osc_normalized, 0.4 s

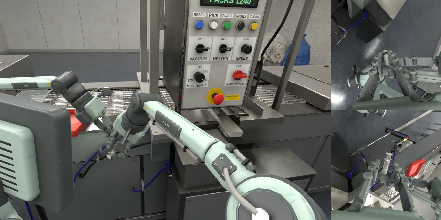R 406 32 1036, 5 54 -84, -19 83 52, 33. L 435 52 1044, 31 -50 -81, 4 -84 54, 12. Camera 58 -368 1446, 75 47 -46, 55 -83 4

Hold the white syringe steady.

[-0.002, -0.001, 0.000, 0.000, 0.000, 0.000, 1.00, 0.000, 0.000, 0.000, 0.000, 0.000, 0.000, 1.00]
